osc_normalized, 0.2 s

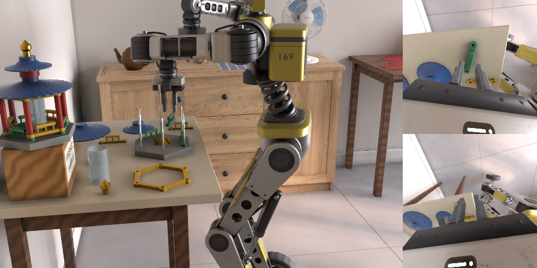R 321 -251 1013, 1 0 -100, -94 -35 -1, 22. L 368 -78 856, 0 0 -100, -100 -4 0, 26. Base. Camera -168 1593 1358, 23 -92 -33, -97 -23 -2

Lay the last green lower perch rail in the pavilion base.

[0.000, 0.000, 0.000, 0.000, 0.000, 0.000, 0.60, 0.006, 0.000, -0.037, 0.000, 0.000, 0.000, 0.52, 0.000, 0.000, 0.000]
